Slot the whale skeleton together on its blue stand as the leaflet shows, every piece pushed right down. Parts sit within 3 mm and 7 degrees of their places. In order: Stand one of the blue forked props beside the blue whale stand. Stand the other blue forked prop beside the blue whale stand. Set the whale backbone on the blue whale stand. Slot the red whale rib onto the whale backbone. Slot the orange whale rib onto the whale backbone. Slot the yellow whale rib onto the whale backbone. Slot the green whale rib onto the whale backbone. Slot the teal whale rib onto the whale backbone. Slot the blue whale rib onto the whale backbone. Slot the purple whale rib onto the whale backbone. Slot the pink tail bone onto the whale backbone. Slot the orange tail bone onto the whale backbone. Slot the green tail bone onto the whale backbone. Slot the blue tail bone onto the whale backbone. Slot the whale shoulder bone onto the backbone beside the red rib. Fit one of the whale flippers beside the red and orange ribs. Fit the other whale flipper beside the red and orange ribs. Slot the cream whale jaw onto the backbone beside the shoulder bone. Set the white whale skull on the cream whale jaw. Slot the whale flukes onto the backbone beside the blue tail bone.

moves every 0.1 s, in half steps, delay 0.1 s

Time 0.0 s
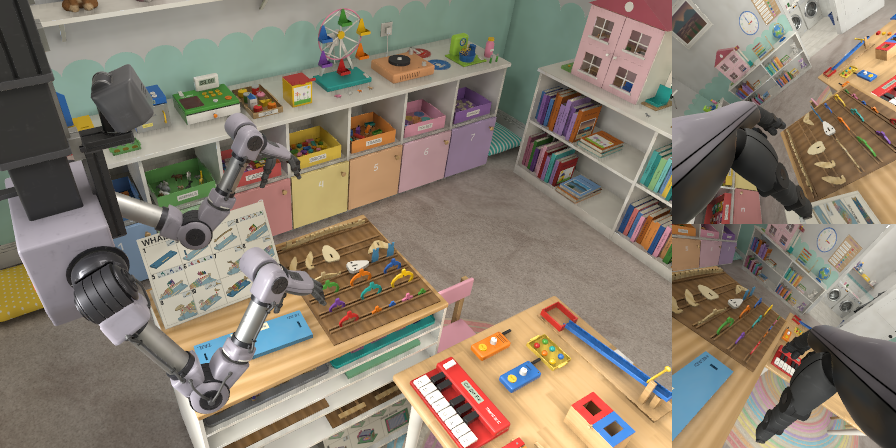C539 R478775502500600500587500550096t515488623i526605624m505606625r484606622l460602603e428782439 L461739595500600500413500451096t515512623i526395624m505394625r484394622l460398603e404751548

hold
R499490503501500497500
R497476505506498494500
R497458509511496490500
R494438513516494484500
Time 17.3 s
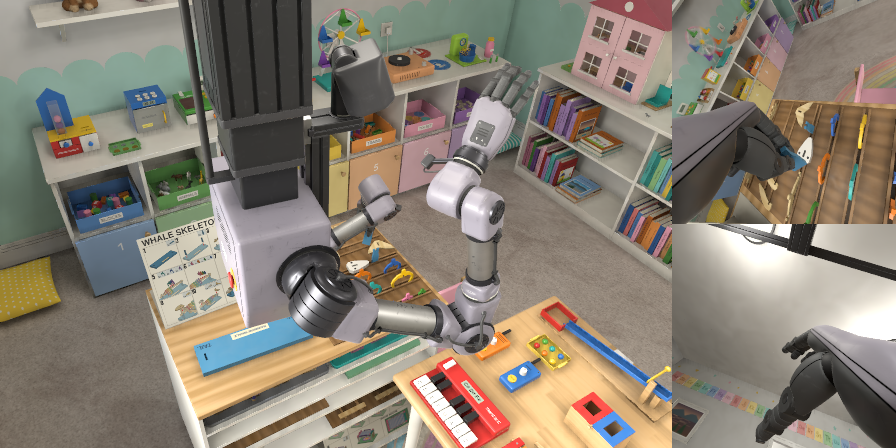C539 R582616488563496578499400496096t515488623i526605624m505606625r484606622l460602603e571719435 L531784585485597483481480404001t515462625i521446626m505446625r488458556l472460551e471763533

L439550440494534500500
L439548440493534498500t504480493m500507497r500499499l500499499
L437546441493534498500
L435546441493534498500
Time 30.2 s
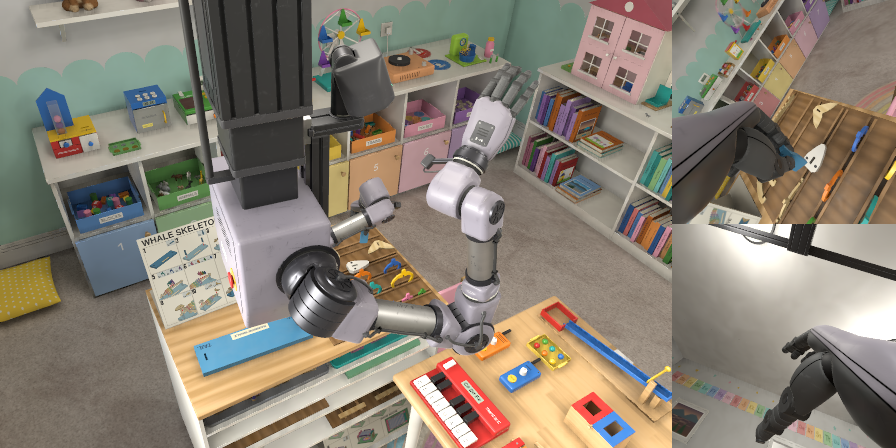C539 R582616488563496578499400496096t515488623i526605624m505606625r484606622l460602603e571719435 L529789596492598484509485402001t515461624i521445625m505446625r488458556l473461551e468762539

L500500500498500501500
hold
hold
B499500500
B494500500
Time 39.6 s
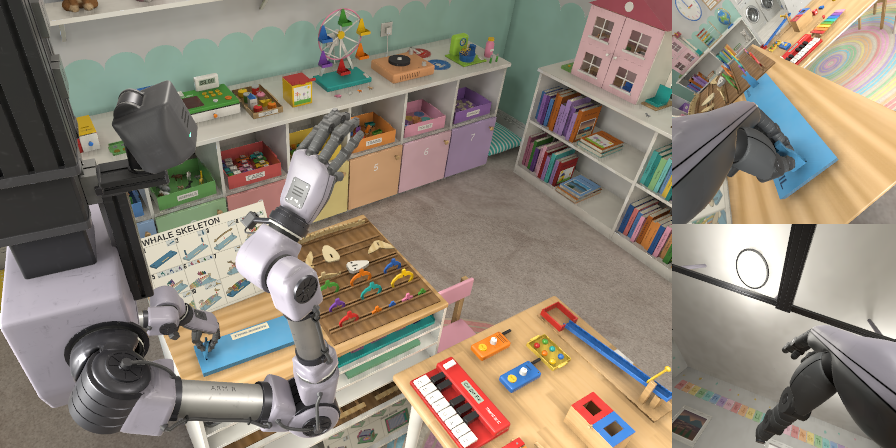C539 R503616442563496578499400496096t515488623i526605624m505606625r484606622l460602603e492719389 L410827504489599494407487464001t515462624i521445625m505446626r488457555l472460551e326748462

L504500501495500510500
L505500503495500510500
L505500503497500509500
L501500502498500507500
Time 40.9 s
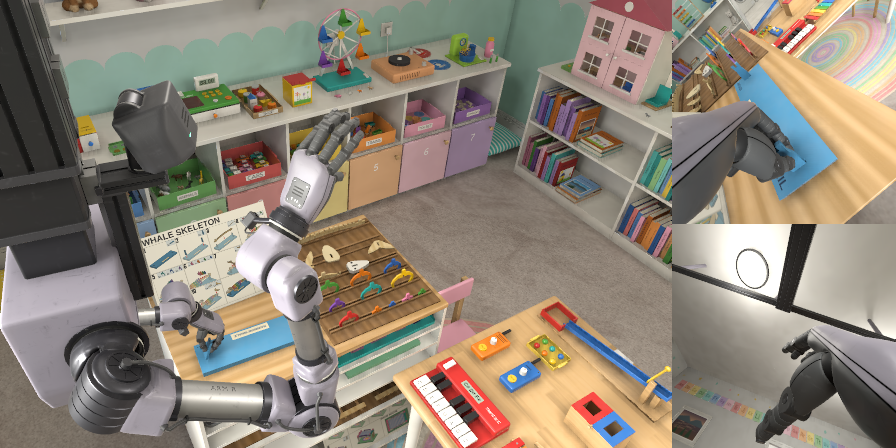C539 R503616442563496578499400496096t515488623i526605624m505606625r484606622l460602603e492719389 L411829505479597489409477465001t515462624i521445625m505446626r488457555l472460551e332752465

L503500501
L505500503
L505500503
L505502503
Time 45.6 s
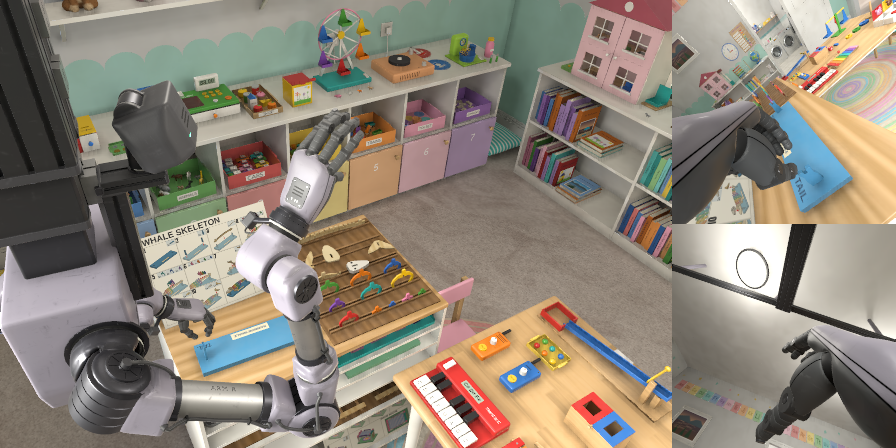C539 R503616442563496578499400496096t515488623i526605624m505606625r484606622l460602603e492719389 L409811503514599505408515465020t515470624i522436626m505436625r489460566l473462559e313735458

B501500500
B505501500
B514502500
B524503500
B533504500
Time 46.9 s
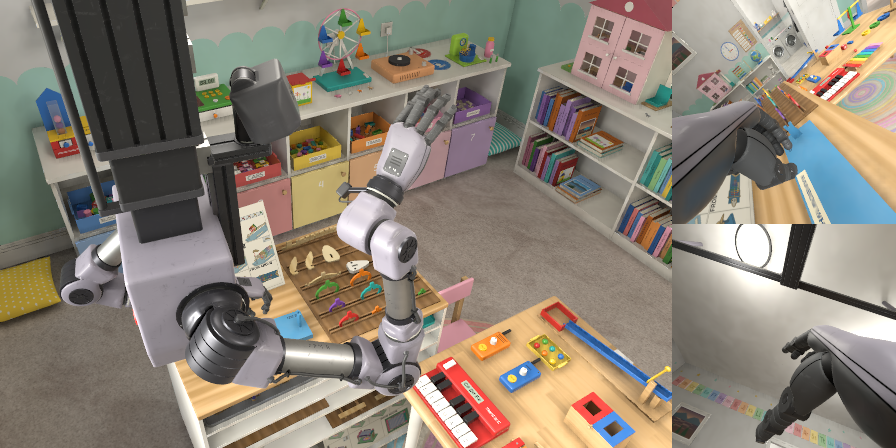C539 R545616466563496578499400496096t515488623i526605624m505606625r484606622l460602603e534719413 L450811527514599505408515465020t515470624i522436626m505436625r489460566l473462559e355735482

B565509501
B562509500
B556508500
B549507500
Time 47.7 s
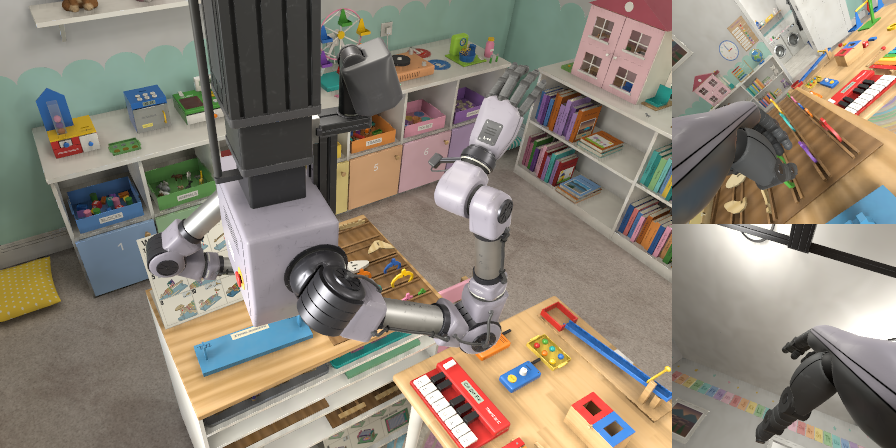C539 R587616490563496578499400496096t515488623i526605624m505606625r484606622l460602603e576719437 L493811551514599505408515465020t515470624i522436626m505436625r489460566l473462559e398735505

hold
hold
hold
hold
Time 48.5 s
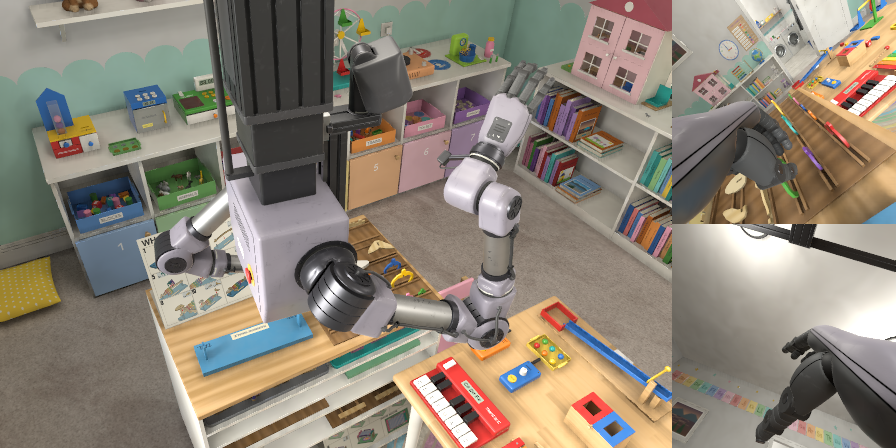C539 R590616492563496578499400496096t515488623i526605624m505606625r484606622l460602603e580719439 L496811553514599505408515465020t515470624i522436626m505436625r489460566l473462559e401735507

L506506538497482503500
L508508550496474506500
L508508565496468506500
L508510569496466506500
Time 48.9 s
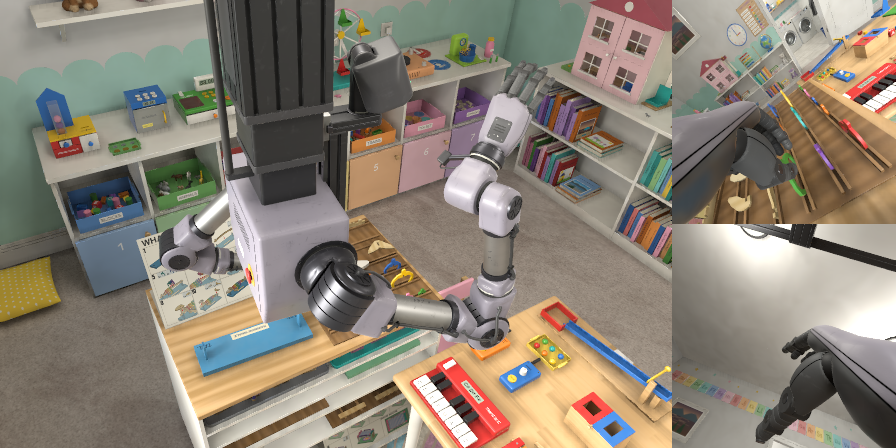C539 R590616492563496578499400496096t515488623i526605624m505606625r484606622l460602603e580719439 L497812560511599504413511452020t515470624i522436626m505436625r489460566l473462559e402738514

L507510573497464505500
L507512573497464505500
L505512574497462505500
L503512575497462505500
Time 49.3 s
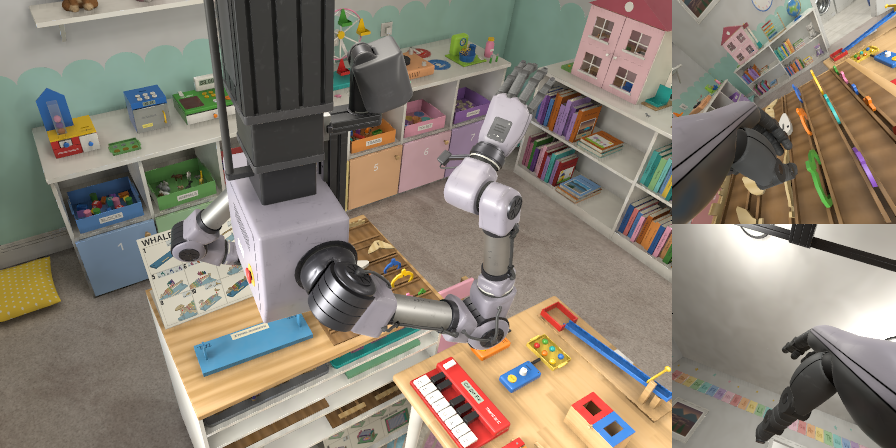C539 R590616492563496578499400496096t515488623i526605624m505606625r484606622l460602603e580719439 L498814576506600502428506431020t515470624i522436626m505436625r489460566l473462559e406743527

L502510571497464505500
L502510571499464504500
L501512573499464504500
L499512570499464503500
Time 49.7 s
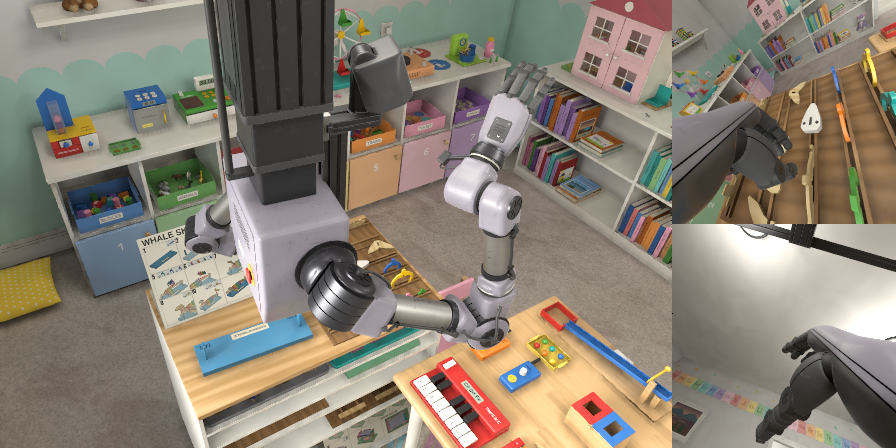C539 R590616492563496578499400496096t515488623i526605624m505606625r484606622l460602603e580719439 L499817592502600501451502413020t515470624i522436626m505436625r489460566l473462559e413746539

L498510572499462503500
L498510572499462503500
L497510570501464502500
L495510569501464502500
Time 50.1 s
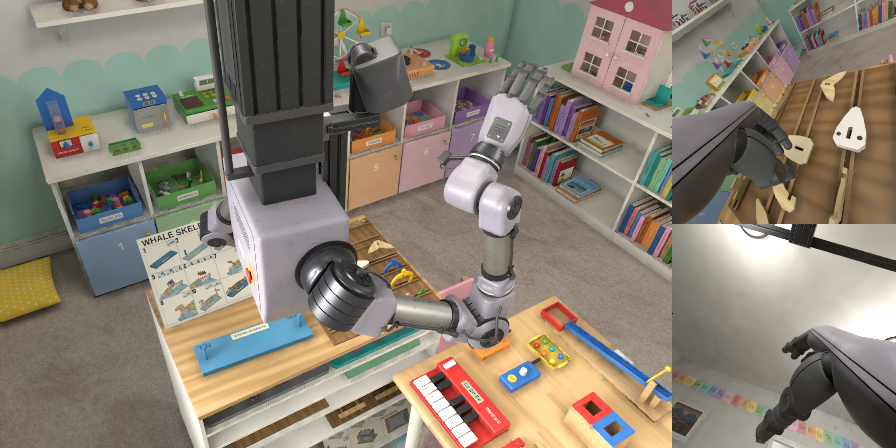C539 R590616492563496578499400496096t515488623i526605624m505606625r484606622l460602603e580719439 L498819608501600500477500403020t515470624i522436626m505436625r489460566l473462559e421749549

L495510569501464502500
L495510569501464502500
L494510567500462500500
L494508567500462500500
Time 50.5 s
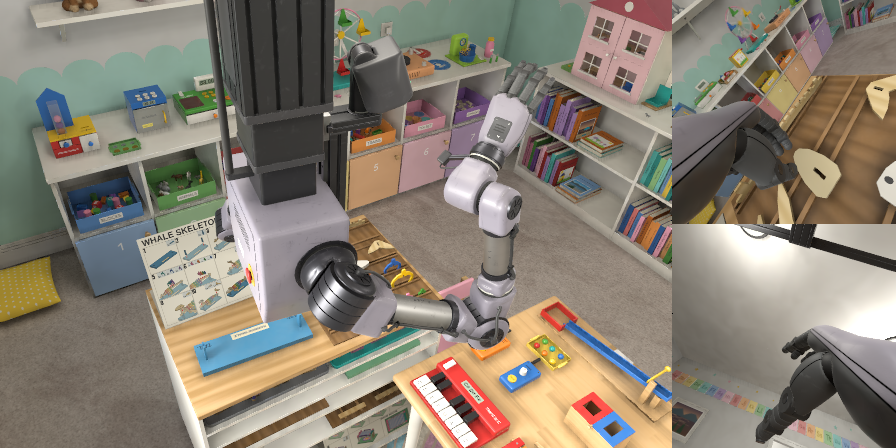C539 R590616492563496578499400496096t515488623i526605624m505606625r484606622l460602603e580719439 L497822623500600500504500400020t515470624i522436626m505436625r489460566l473462559e431751556

L494508567501464502500
L494506567501464502500
L494506561501468502500
L495508550500474500500
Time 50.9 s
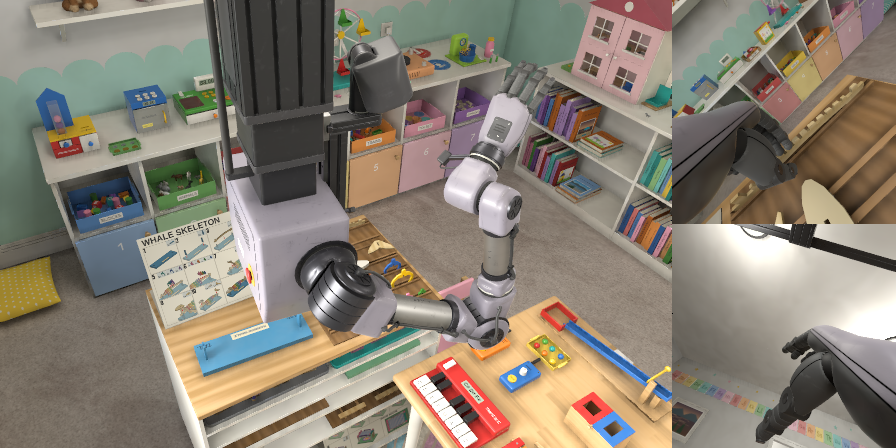C539 R590616492563496578499400496096t515488623i526605624m505606625r484606622l460602603e580719439 L496823638500600499532499405020t515470624i522436626m505436625r489460566l473462559e443752563

L496516533500482500500
L499520515503490501500
L499516503
L500506500
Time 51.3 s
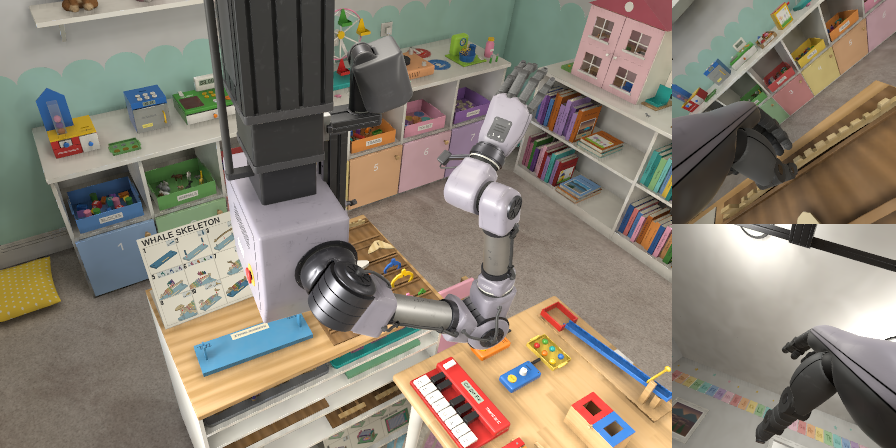C539 R590616492563496578499400496096t515488623i526605624m505606625r484606622l460602603e580719439 L495826646500600499546499411020t515470624i522436626m505436625r489460566l473462559e453753566

hold
hold
L503508497497502499500
L505516496
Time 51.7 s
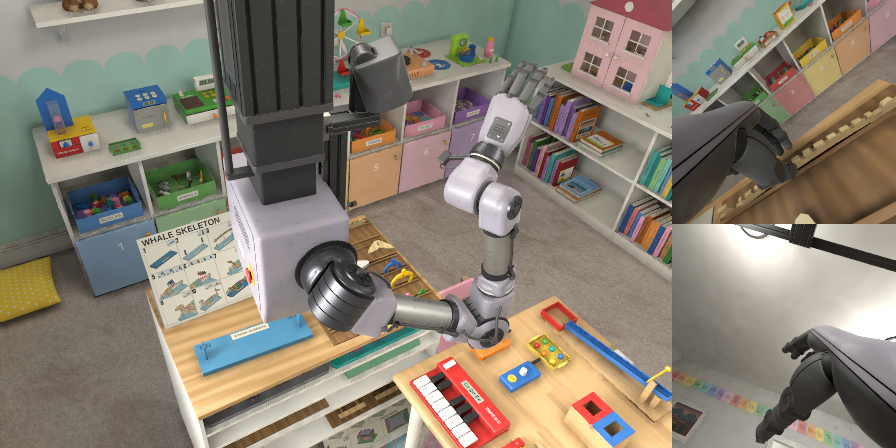C539 R590616492563496578499400496096t515488623i526605624m505606625r484606622l460602603e580719439 L495827646500600500546500411020t515470624i522436626m505436625r489460566l473462559e453753566

L503520497
L501524497
L500522500
L502518499
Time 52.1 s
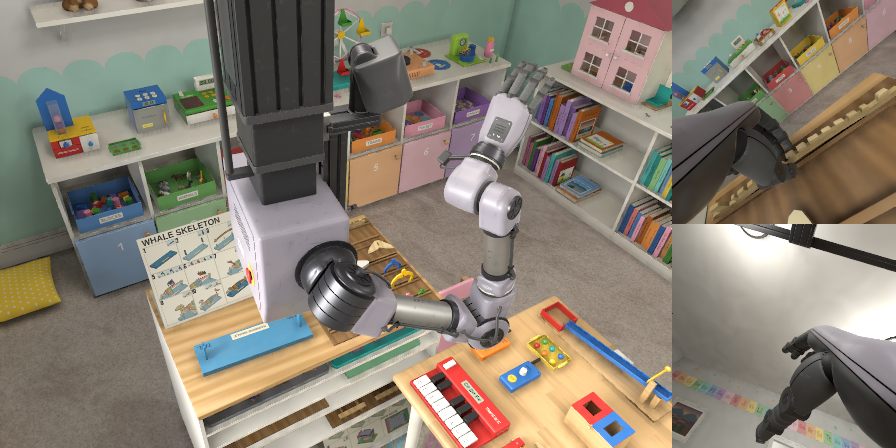C539 R590616492563496578499400496096t515488623i526605624m505606625r484606622l460602603e580719439 L496832645500600499545499411020t515470624i522436626m505436625r489460566l473462559e456754565

L500510500
hold
L500500500
hold
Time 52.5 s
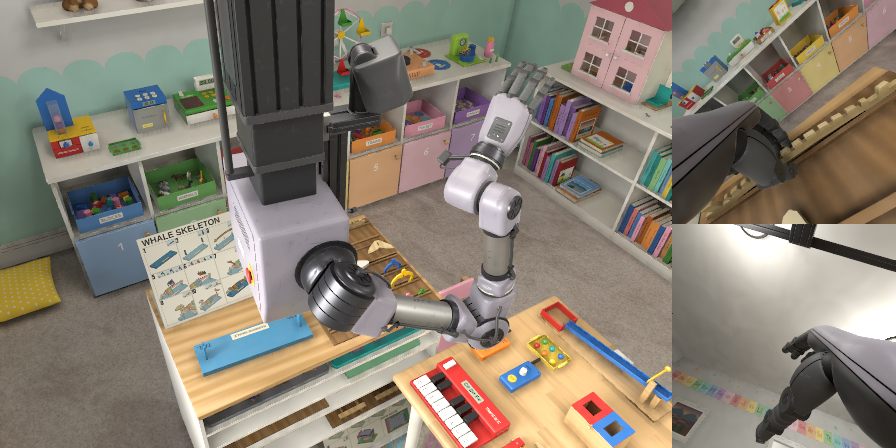C539 R590616492563496578499400496096t515488623i526605624m505606625r484606622l460602603e580719439 L496834645501600499545499411020t515470624i522436626m505436625r489460566l473462559e458754565

Lt500498500i500503500m500502500
Lt500495500i499506500m500505500
Li499506500m500505500
Lt500495500i499507500m500506500
Lt500496500i499507500m500506500
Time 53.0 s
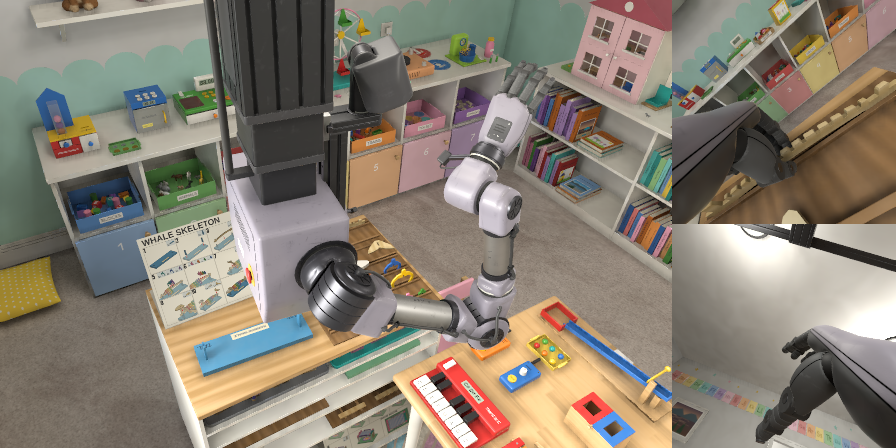C539 R590616492563496578499400496096t515488623i526605624m505606625r484606622l460602603e580719439 L496834645501600499545499411011t515467624i522441626m505440626r489460566l473462559e458754564

Lt500496500i499507499m500506500
Lt500496500i500503499m500506500
Lt500496499i500505499m500502499
Lt501489496i499508497m500504497r500500498l500500498
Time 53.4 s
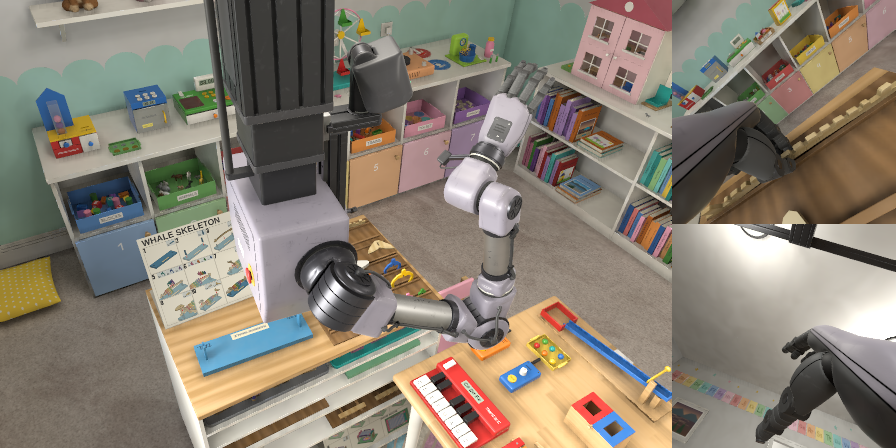C539 R590616492563496578499400496096t515488623i526605624m505606625r484606622l460602603e580719439 L496834645501600499545499411004t515464625i521445626m505446626r489460566l473462559e458754564

Lt502483493i499511496m500507495r500500497
L500498500t502483493i499511495l500500497
L502486499r500500497
L501474497r500500497l500500498
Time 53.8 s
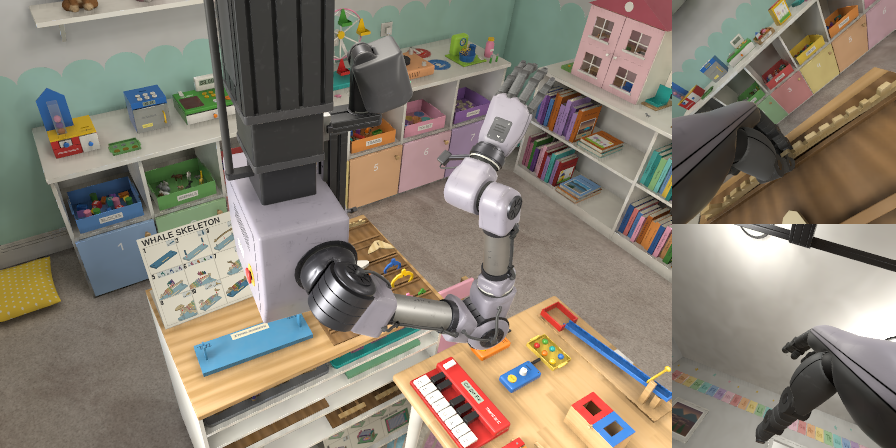C539 R590616492563496578499400496096t515488623i526605624m505606625r484606622l460602603e580719439 L496834645501600499545499411001t515462624i521446626m505446625r489460564l473462557e458754565

L501458497500504500500l500500498
L503448495498508501500r500500497l500500498
L506458486497518499500
L511476475495528497500r500499497l500499498
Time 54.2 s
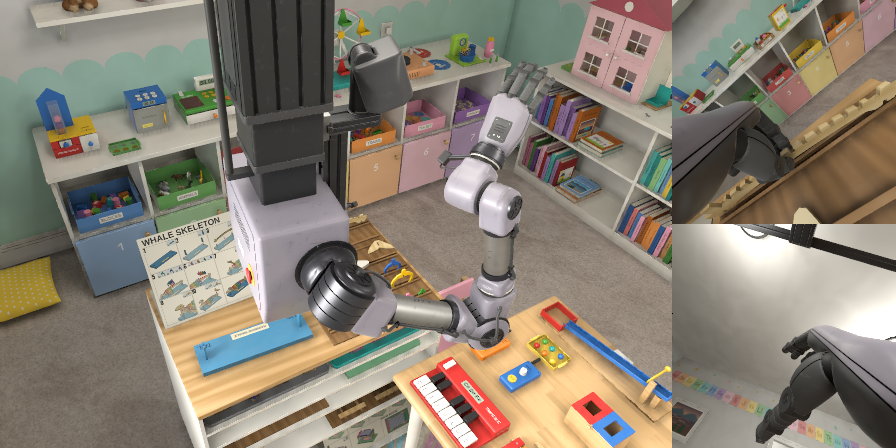C539 R590616492563496578499400496096t515488623i526605624m505606625r484606622l460602603e580719439 L496825644500600499542499409001t515462624i521446626m505446625r489460560l473462554e451753566

L513486468495534497500
L514486470496536499500
L513486468496536499500r500499498l500499498
L513488468495536497500
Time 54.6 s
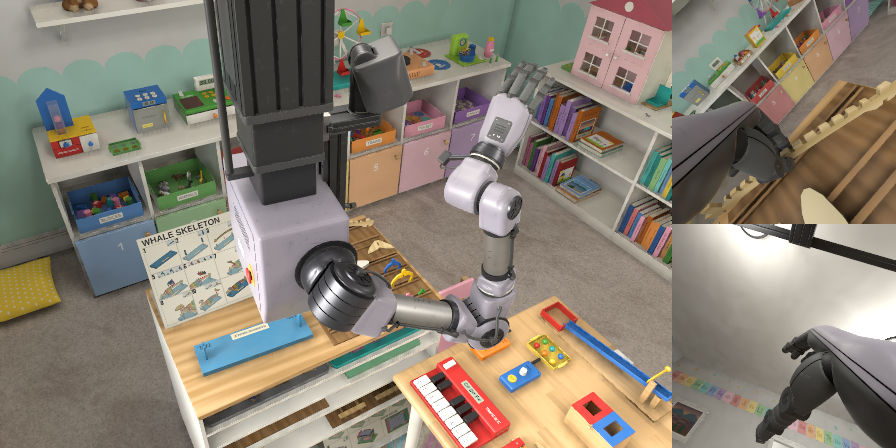C539 R590616492562496578499400496096t515488623i526605624m505606625r484606622l460602603e580719439 L499821638501600496519496402001t515462624i521446626m505446625r488459558l473462553e441750565

L513488468495536497500
L513486468495536497500r500498499l500499499
L512486467495536497500
L512486467495536497500
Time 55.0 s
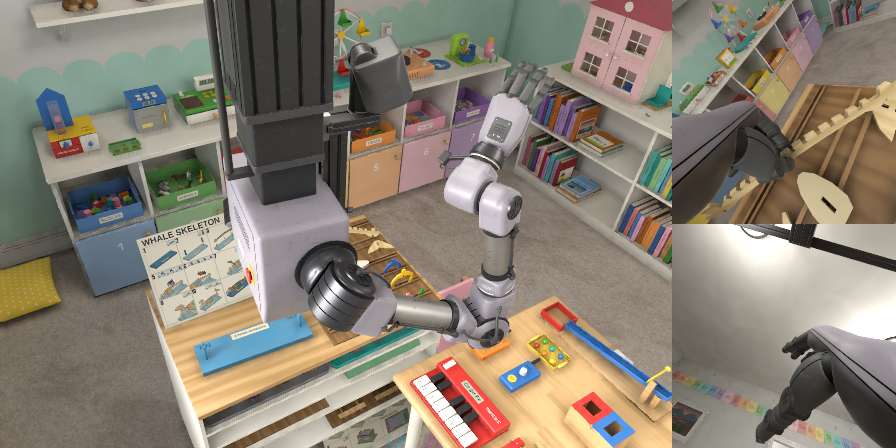C539 R590616492563496578499400496096t515488623i526605624m505606625r484606622l460602603e580719439 L502818631500600492492492401001t515462624i521446626m505446625r488458556l472461551e433747565

L512486465495536497500
L512488465495536497500
L510488465496536499500
L510488465497536499500
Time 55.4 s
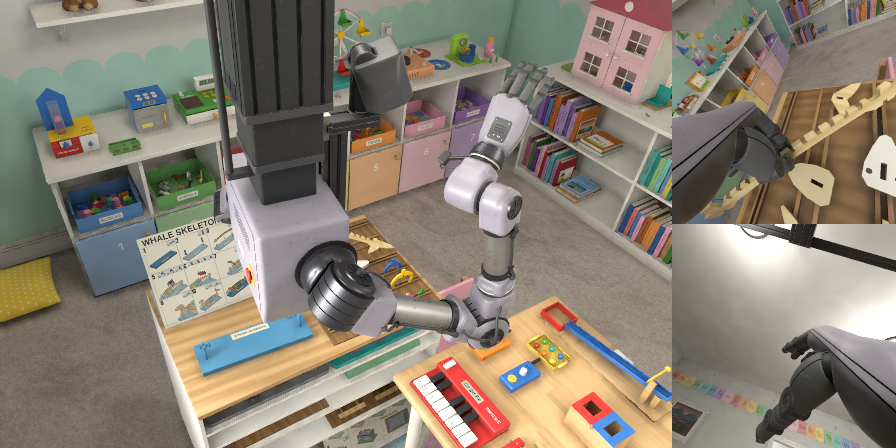C539 R590616492563496578499400496096t515488623i526605624m505606625r484606622l460602603e580719439 L504815623499599489465490407001t515462624i521446626m505446625r488457555l472460550e426743567

L510490465497536497500
L509490461495536497500
L507492462496536499500
L507492462497536499500
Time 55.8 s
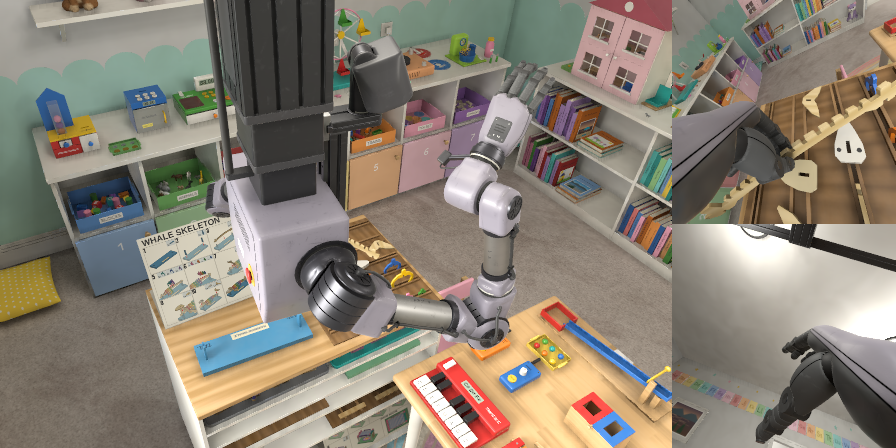C539 R590616492563496578499400496096t515488623i526605624m505606625r484606622l460602603e580719439 L506813615497599488441488420001t515462624i521446626m505446625r488457555l472460550e421738568

L504492461497536497500
L502494461497536499500
L502494461497536499500
L504496459497536499500
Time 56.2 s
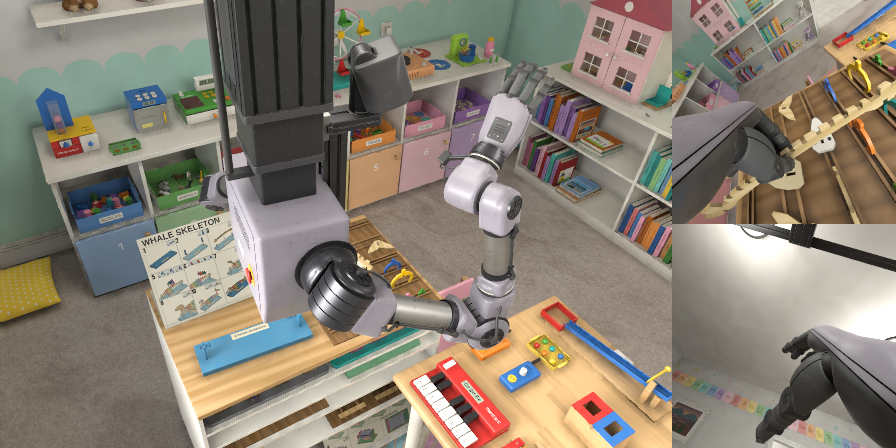C539 R590616492563496578499400496096t515488623i526605624m505606625r484606622l460602603e580719439 L507811606494599488421488440001t515462624i521446626m505446625r488457555l472460550e418734570

L500496460497534499500
L499496458499536498500
L500496460499536496500
L497496459497536497500
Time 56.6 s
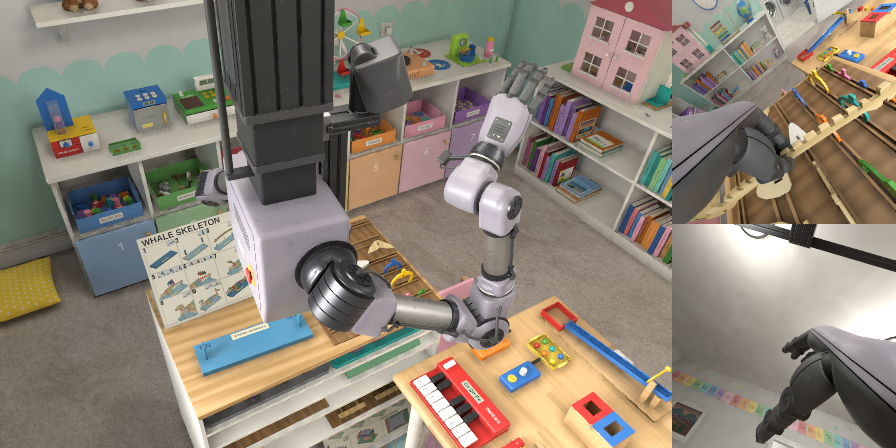C539 R590616492563496578499400496096t515488623i526605624m505606625r484606622l460602603e580719439 L507810597492599489408489464001t515462624i521446626m505446625r488457555l472460550e415731571

L495494459499536498500
L495494459499536498500
L495496458499536498500
L495496459499536496500
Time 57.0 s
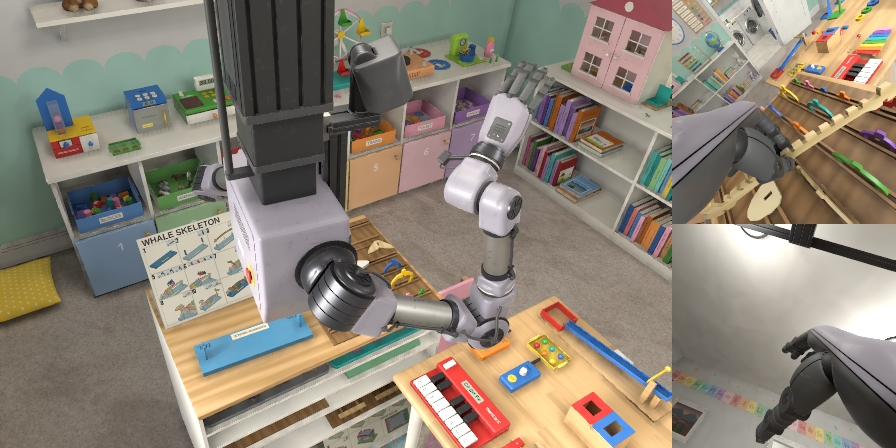C539 R590616492563496578499400496096t515488623i526605624m505606625r484606622l460602603e580719439 L506809588491599491401490490001t515462624i521446626m505446625r488457555l472460550e414728573

L493494458499536496500
L491494459499534498500
L491494459499534496500
L491494459499536496500
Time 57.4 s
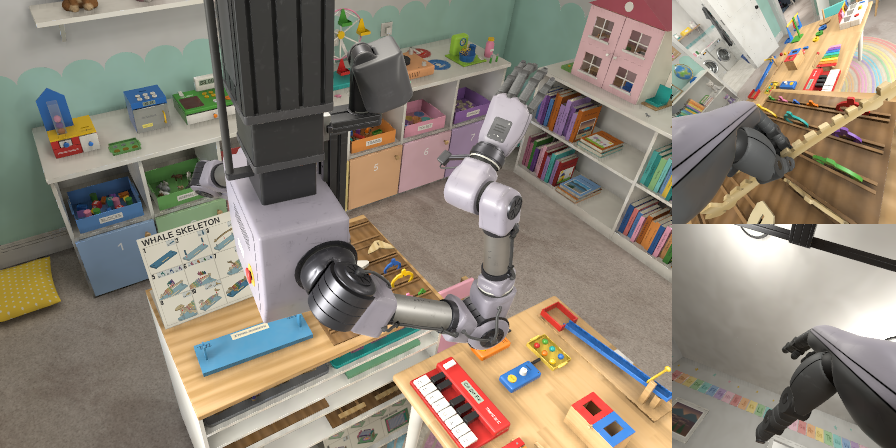C539 R590616492563496578499400496096t515488623i526605624m505606625r484606622l460602603e580719439 L505808579492599494402493517001t515462624i521446626m505446625r488457555l472460550e413725574

L490494461499536496500
L490494461499536496500
L489492459499536496500
L487492460499536496500
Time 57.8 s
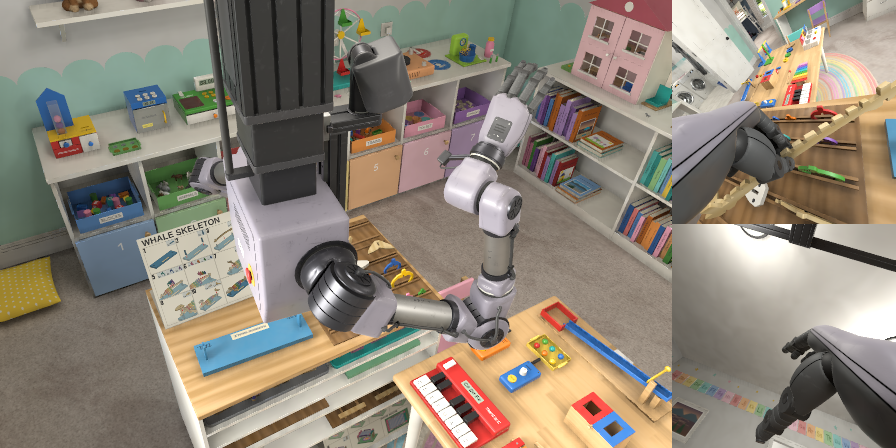C539 R590616492563496578499400496096t515488623i526605624m505606625r484606622l460602603e580719439 L503807570493600496410496543001t515462624i521446626m505446625r488457555l472460550e412723575

L485492461499536496500
L485492461499536496500
L486492463498534494500
L486490463498536494500
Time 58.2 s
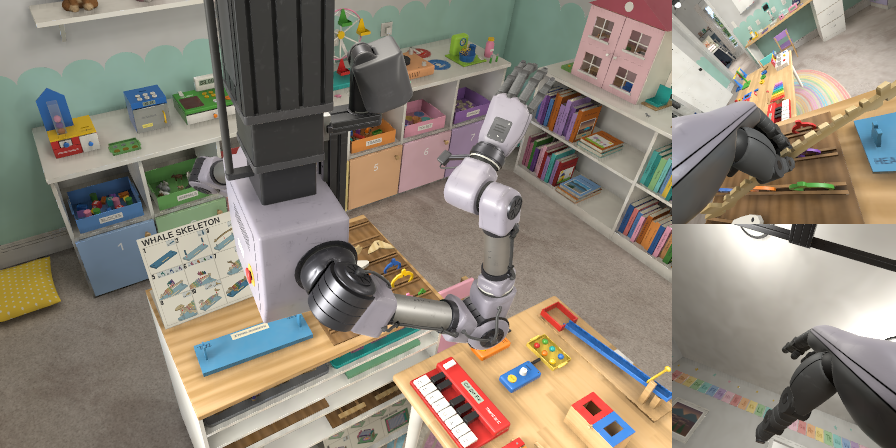C539 R590616492563496578499400496096t515488623i526605624m505606625r484606622l460602603e580719439 L500805562496600497425499566001t515462624i521446626m505446625r488457555l472460550e412723575

L484490463499536496500
L486492463498534494500t503485495i499511496
L485492467498532494500
L488492475499526496500
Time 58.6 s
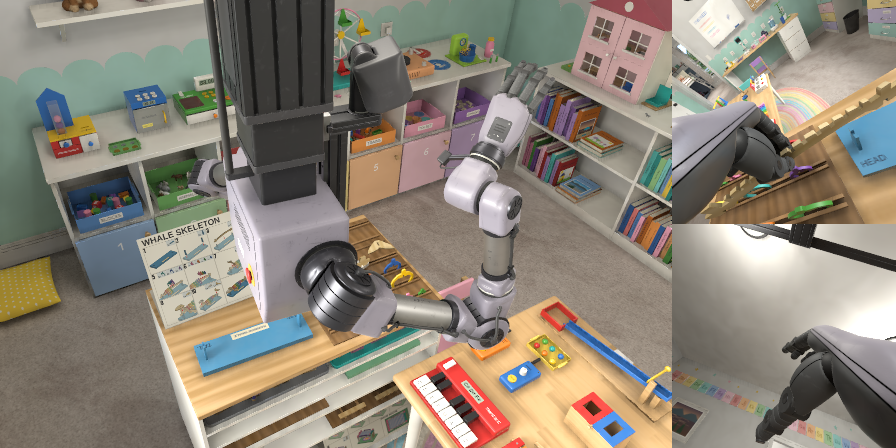C539 R590616492563496578499400496096t515488623i526605624m505606625r484606622l460602603e580719439 L496803553500600497446502584001t515462624i521446626m505446625r488457555l472460550e411724573

L492496482499520498500
L494498487497514499500
L498498494
hold
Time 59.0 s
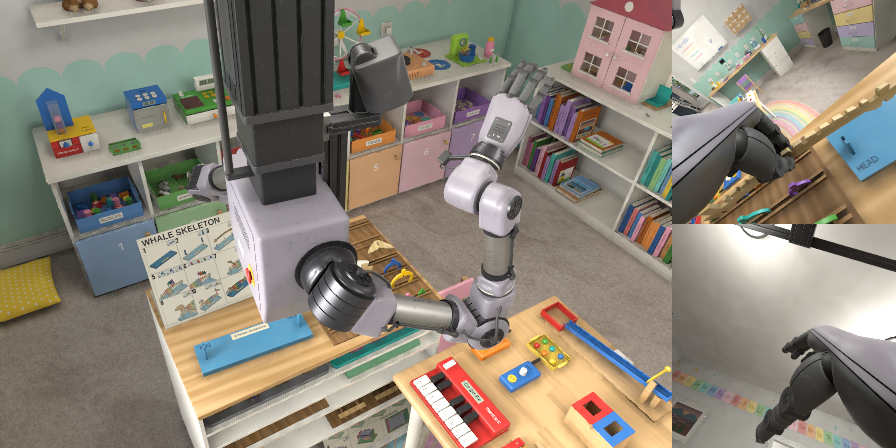C539 R590616492563496578499400496096t515488623i526605624m505606625r484606622l460602603e580719439 L494802549502600496460504592001t515462624i521446626m505446625r488457555l472460550e411726571

hold
hold
B499500500
B493499500
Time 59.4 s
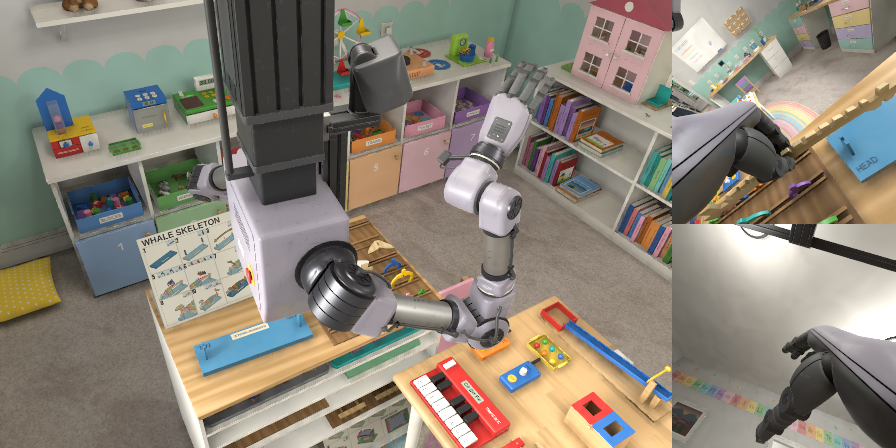C539 R590616492563496578499400496096t515488623i526605624m505606625r484606622l460602603e580719439 L494802549502600496461505592001t515462624i521446626m505446625r488457555l472460550e411727571

B481497500
L495500497 B467495499
B456493499
B447492499
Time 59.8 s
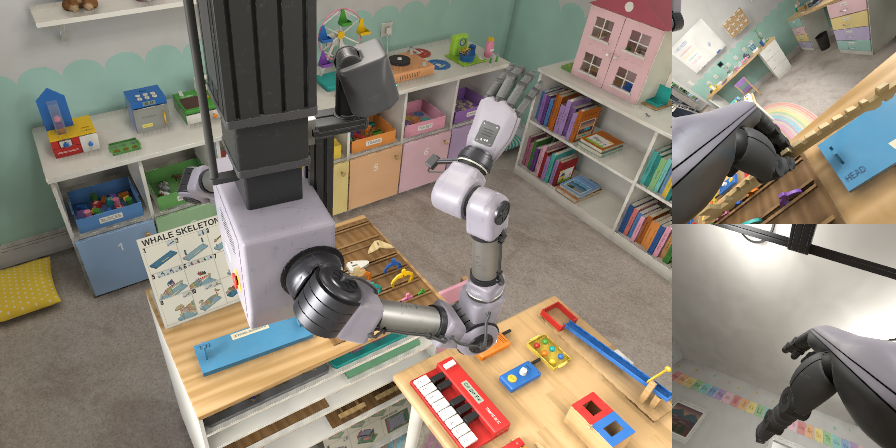C539 R582616487563496578499400496096t515488623i526605624m505606625r484606622l460602603e573719435 L486802544502600496461505592001t515462624i521446626m505446625r488457555l472460550e405726567

B441491499
B440491499
L500500500502500499500 B439491499
B443492499
